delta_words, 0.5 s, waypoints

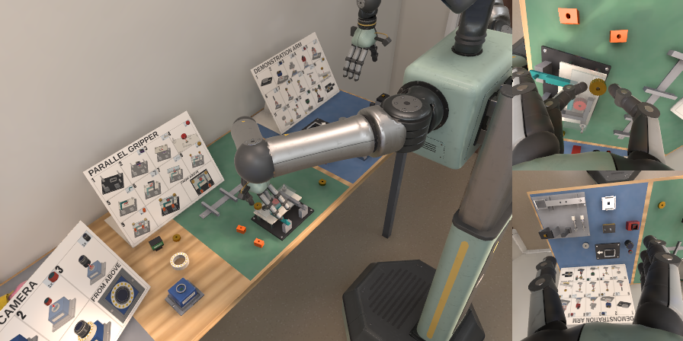R 312 755 1346, 0 100 0, -70 0 -72, 126, tips 0 -75 145, 23 74 147, 0 74 147, -23 74 147. L -88 1016 953, 1 100 -1, -85 1 53, 32, tips 0 26 145, 23 -98 133, 0 -23 146, -23 -100 131. Base. Camera 1098, -6 67 74, 100 9 0

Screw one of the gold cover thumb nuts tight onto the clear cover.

R right 0i500500500m500500500 L right 0 ccw 67 open 1t500499500i500499499m500501500r500499499 B500500500
